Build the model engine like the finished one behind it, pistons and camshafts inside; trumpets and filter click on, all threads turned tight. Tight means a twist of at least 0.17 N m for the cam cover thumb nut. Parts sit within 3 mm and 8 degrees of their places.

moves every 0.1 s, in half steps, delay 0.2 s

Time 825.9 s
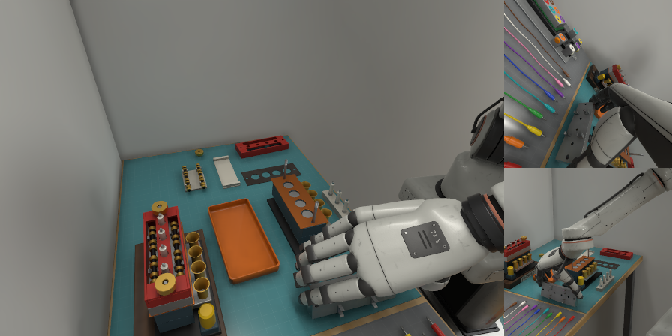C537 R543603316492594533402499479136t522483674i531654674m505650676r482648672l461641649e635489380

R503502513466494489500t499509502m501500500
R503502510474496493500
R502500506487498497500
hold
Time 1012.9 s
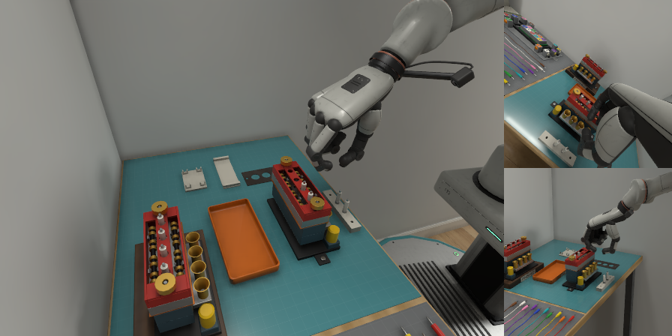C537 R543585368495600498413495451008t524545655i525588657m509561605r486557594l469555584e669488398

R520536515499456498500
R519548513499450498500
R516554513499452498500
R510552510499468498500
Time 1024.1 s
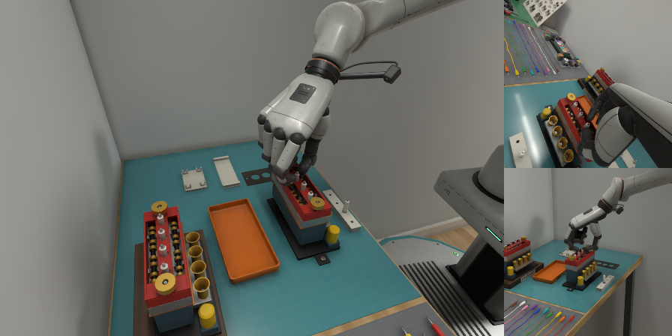C537 R523584362497600495435494424008t525546655i525588657m509562605r486558591l469555584e642494398

R606508506502524499500l501500500
R600538506502524499500r500499501
R579562505502522499500
R553570505502518499500
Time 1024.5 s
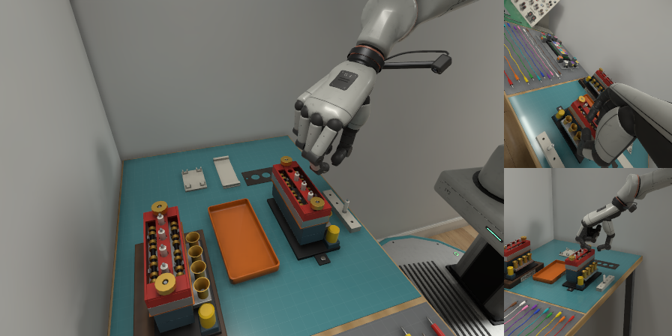C537 R543585364496600495424494435008t525546655i525588657m509562605r486557593l470555585e665489398

R528566503502512499500
R514556501502506499500
R507536502
R503516500500502500500
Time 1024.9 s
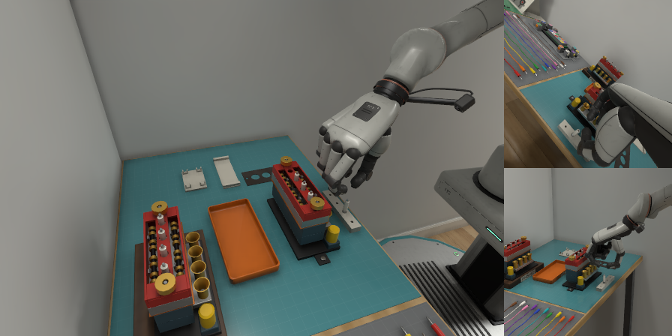C537 R551599364496600496418494444008t525546655i525588657m509562605r486557594l470555585e669488398

hold
hold
hold
R501498502
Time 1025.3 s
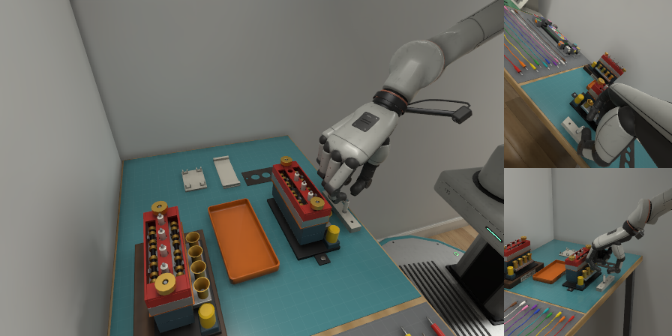C537 R551601364496600497417494444008t525546655i525588657m509562605r486557594l470555585e668488398

R501500502
R501512502
R501526502500498500500
R501528502
R501520502
hold
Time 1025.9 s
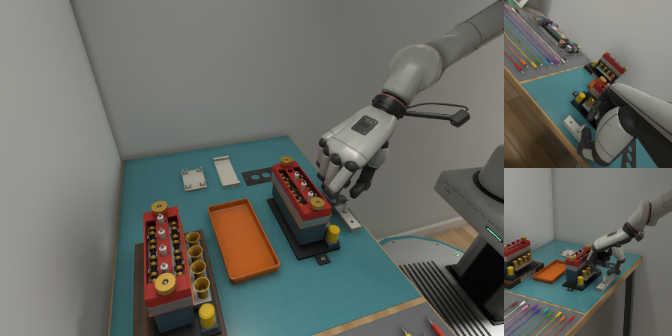C537 R551605364496600497418495444008t525546655i525588657m509562605r486557594l470555585e666489398

R501502502
hold
hold
Rt500503500i500497500
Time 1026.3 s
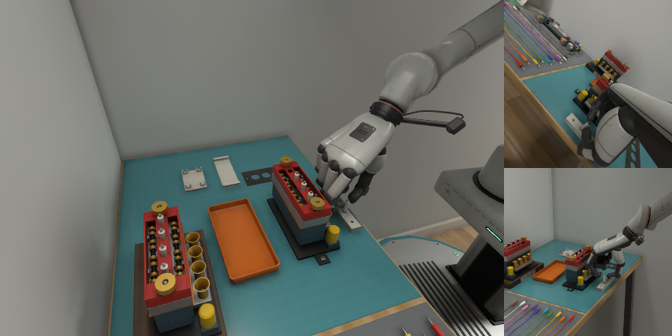C537 R551607364496600497418495444008t525546655i525588657m509562605r486557594l470555585e665489398

Rt500505500i500495500
Ri501495500
Rt500503500i501494500
Rt500503500i501494500
Ri500494500
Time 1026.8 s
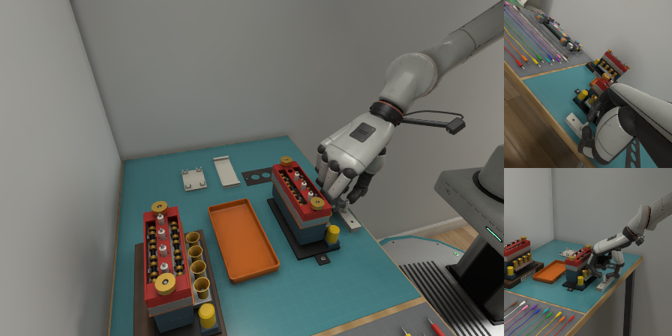C537 R551607364496600497418495444001t525550655i526583657m509562605r486557594l470555585e665489397

Rt500499500i500498500
Rt500503498i500496497m500500499r500500499l500500499
Rt501508496i502492495m500500495r500500496l501500496
Rt501511494i502489493r500500496
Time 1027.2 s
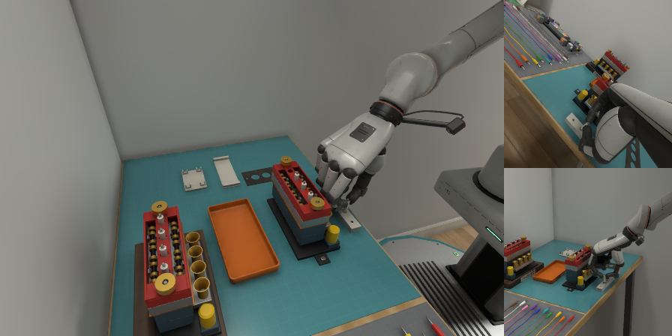C537 R551607364496600497418494444000t525551655i526579658m509562605r486557594l470555585e665489398

R500498500i502490495m500500495r500500496l501501496
R500492500t502511495i502490495m500500496r500500496l501501496
R501486502m500500496r500500496
R501480502m500500496r500501496l500501497
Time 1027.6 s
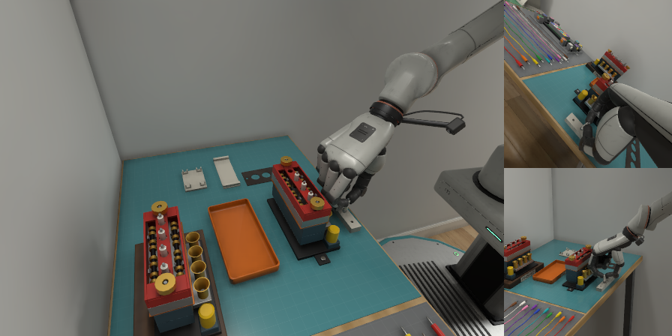C537 R551607364496600497417495444000t524553653i527577656m509562599r486557589l470556580e665489398

R501472502m500500496r500501496l500501497
R498456501m500500496r500501496l500501497
R491434502500504500500m500500496r499501497l500501497
R471416506500508500500
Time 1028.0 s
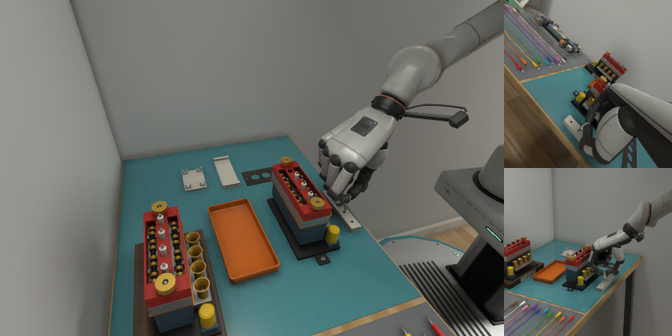C537 R551602364496600497418494444000t525553654i528577656m509562593r486558583l470557575e669488398

R445404509500510500500m500502498r499502498l500501498
R422414515499512498500
R407434516499512498500
R406460518500510500500r500502499l500501500
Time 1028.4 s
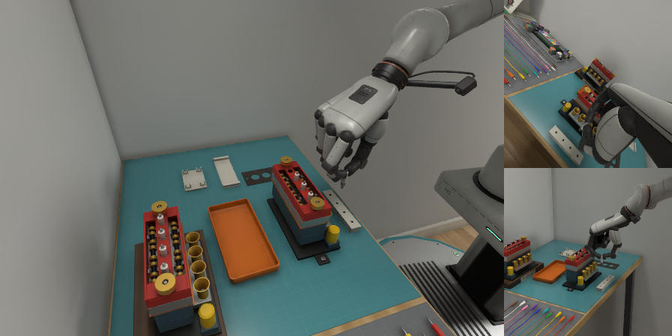C537 R542583366495600497414494449000t525553654i528577656m509564590r486559580l469559572e667488398

R416484514501508502500
R439508511
R461522506500502503500
R483518504
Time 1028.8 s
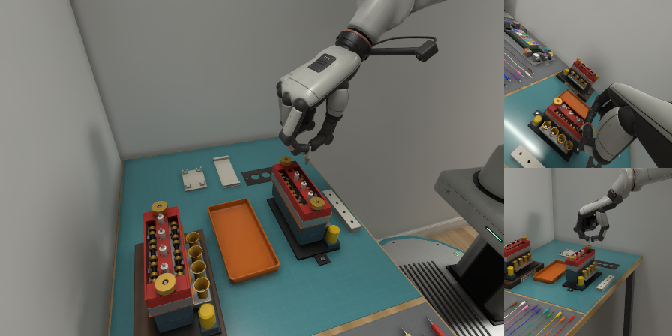C537 R523576369496600497411495455000t525553654i528577656m509564589r486561579l469560572e652491397

hold
hold
hold
R502500499
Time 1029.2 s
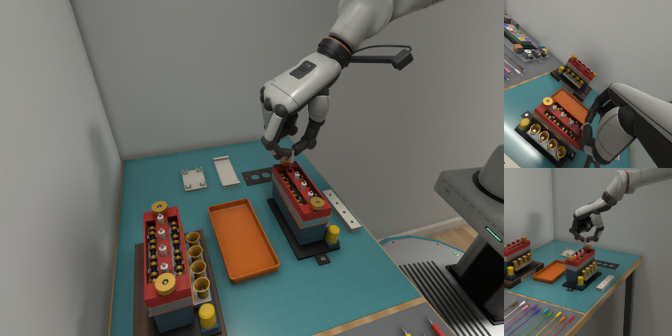C537 R519579370496600497411495456000t525553654i528577656m509564589r486561579l468560572e649492397

hold
hold
R504498502
R504500502
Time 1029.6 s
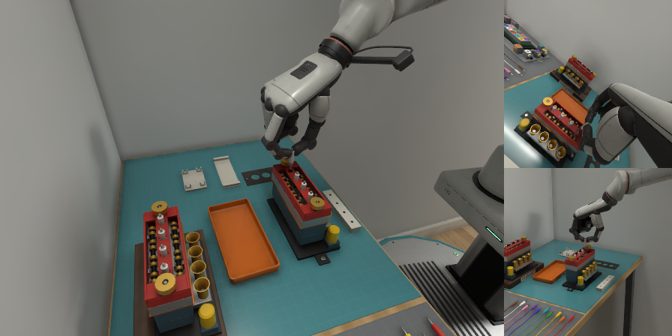C537 R519579370495600497411494456000t525553654i528577656m509564589r486561579l468560572e649492397

R504504502
R503510500
R501510502
R501510502
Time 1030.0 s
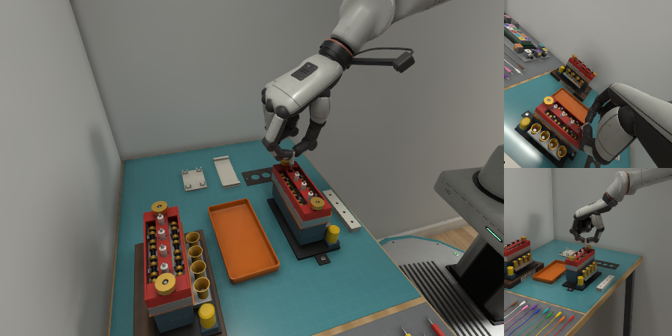C537 R519581370495600497411494456000t525553654i528577656m509564589r486561579l468560572e650492397

R501508502
R503510500
R503510500
R503510500
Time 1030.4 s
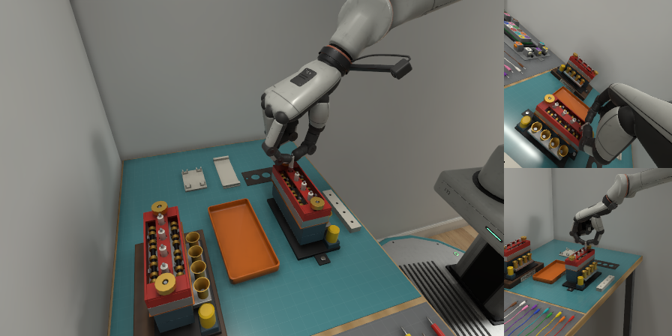C537 R519583370495600497411494456000t525553654i528577656m509564589r486561579l468560572e649492397

R501508502
R501508502
R501508502
R503510500t503511496
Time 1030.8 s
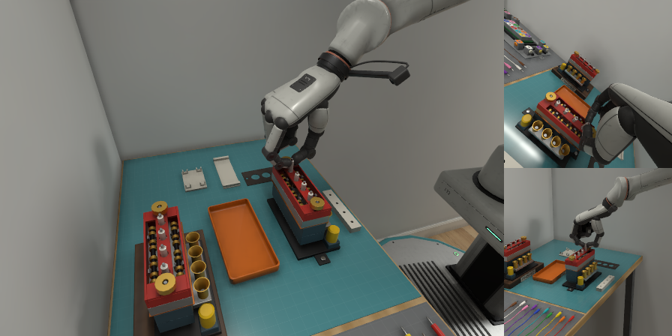C537 R519586370495600497411494456000t525553654i528577656m509564589r486561579l468560572e648492397

R503498500
hold
hold
hold
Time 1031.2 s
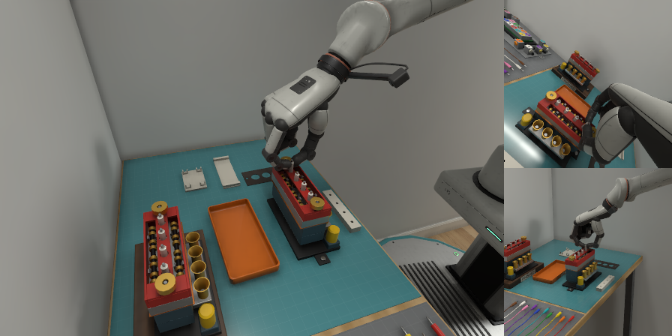C537 R519586370495600497411494456000t525553654i528577656m509564589r486561579l468560572e648492397

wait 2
Rt503512495i501488494
R501502502t504520489i503481488m500499501r500500501l501499501
R501508502t505527484i504475483
R503512500
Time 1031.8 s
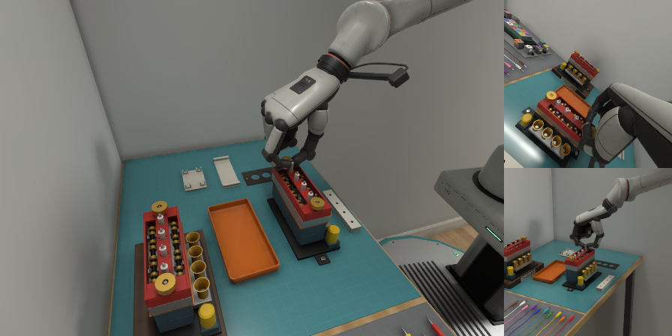C537 R519586370495600497411494456000t525553654i526577656m509564590r486561580l469560572e648492397

R503516500t505527485m500501499r500500499
R503520500i505475484l500500499
R503526500
R503530500
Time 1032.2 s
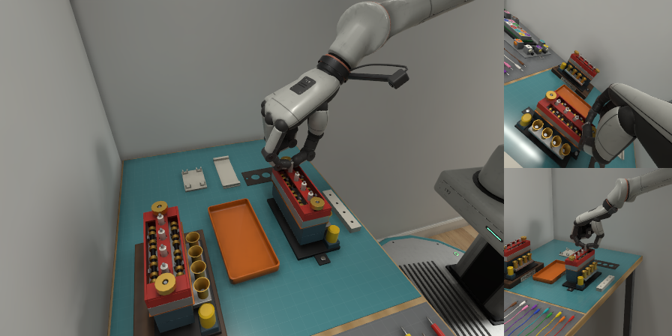C537 R519586370495600497411494456000t525553653i527577656m509564589r486561580l469559573e648492397

R503532500t504527485i506474483
R504532499
R504536499500498497500
R504540499
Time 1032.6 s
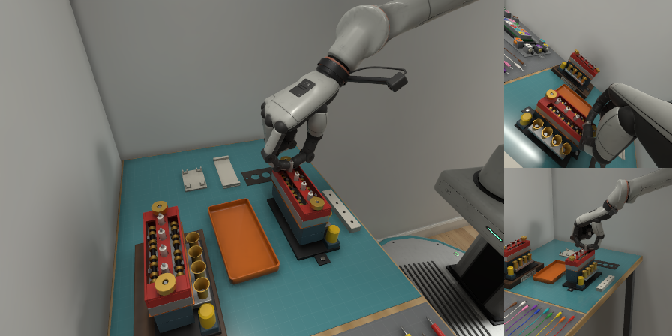C537 R519587370494600497411493456000t525553653i526577655m509564589r486561580l468559572e647492397

R504546499
R502500499502500499500
hold
hold
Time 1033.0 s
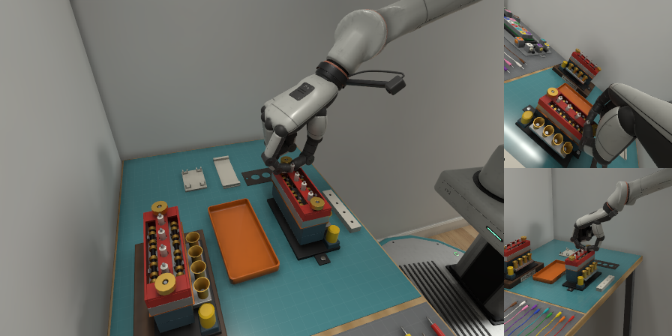C537 R519589370496600497411495455000t525554654i526576656m509564589r486561580l468559572e647492397

hold
hold
hold
R502494499
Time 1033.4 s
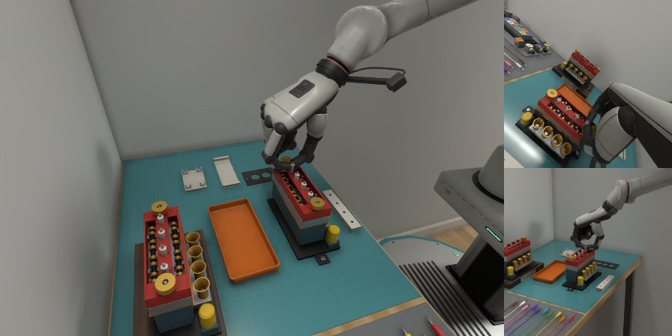C537 R519588370495600497411494455000t525553654i526576656m509564589r486561580l468559572e647492397

R503490497
hold
R502494499
hold
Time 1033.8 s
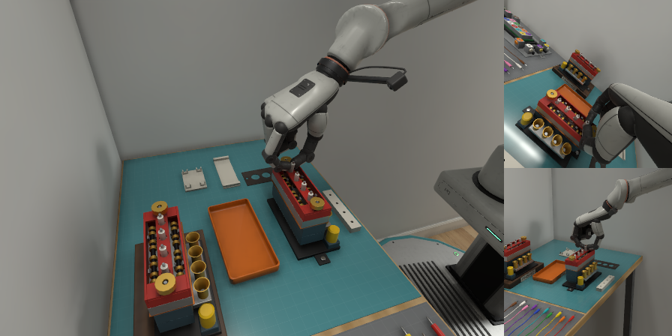C537 R519587370495600497411494455000t525554654i526576656m509564589r486561580l468559572e648492397

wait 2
R503504500
R503508500
R503514500
R503518500
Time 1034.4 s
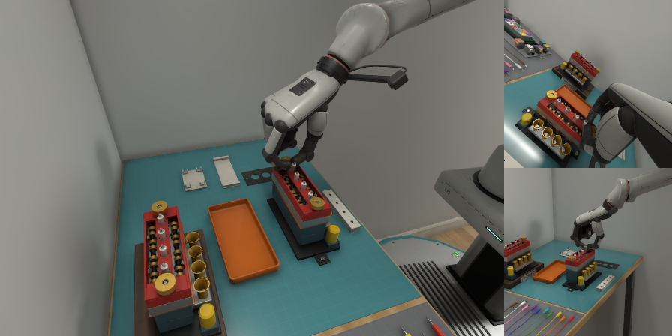C537 R519587370495600497411494455000t524554654i526576656m509564589r486561580l468559572e648492397

R502522499500500497500
R503526497
R503530497
R504534499
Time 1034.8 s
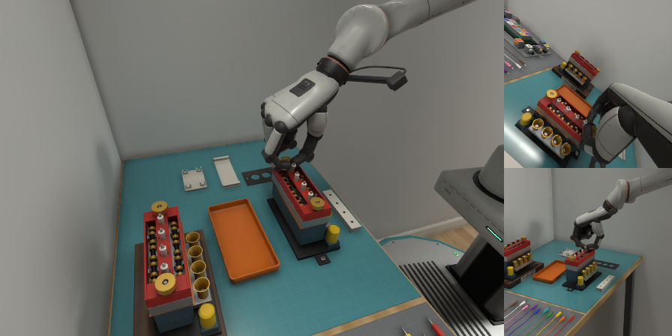C537 R519587370495600496411494455000t524554654i526576656m509564589r486561580l468559572e647492397

R504538499
R503544497
R503544497
R503542497
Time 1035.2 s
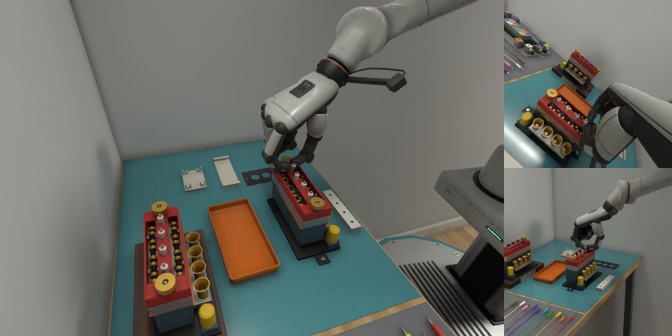C537 R519589370495600496411493455000t525553653i526576656m509564589r486561580l468559572e647492397

R505546496
R505550496
R505556496
R497502500500500500500
hold
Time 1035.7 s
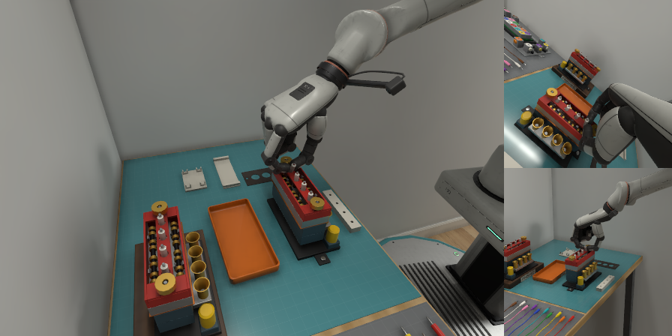C537 R519589370494600496411493456000t525553652i527576655m509564589r486561580l468559572e646492397

hold
hold
hold
hold
